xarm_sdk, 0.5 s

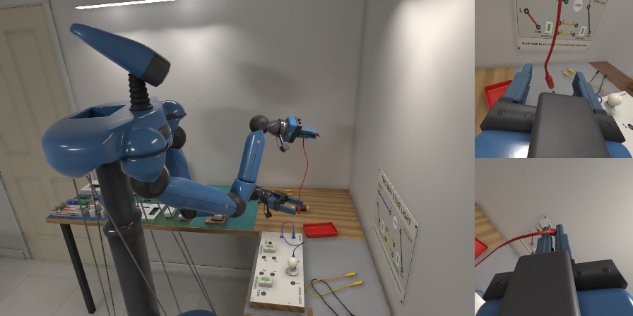R 657 69 542, 96 13 -25, 28 -48 83, 10. L 606 113 187, 80 -59 -8, -60 -80 0, 70. Base. Camera 332 -1032 888, 2 93 -36, 100 -4 -6
right.set_servo_cartesian([656.6, 69.4, 541.5, 106.9, -30.0, 89.1])
right.set_gripper_position(91)
left.set_servo_cartesian([606.0, 112.5, 187.4, -179.2, -85.6, -37.3])
left.set_gripper_position(637)
base.move(0.0, 0.0, 0.0)

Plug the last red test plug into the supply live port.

right.set_servo_cartesian([656.5, 69.4, 541.6, 106.9, -30.0, 89.1])
right.set_gripper_position(1)
left.set_servo_cartesian([604.4, 114.3, 189.9, -180.4, -68.4, -36.1])
base.move(-0.1, 0.1, 0.0)
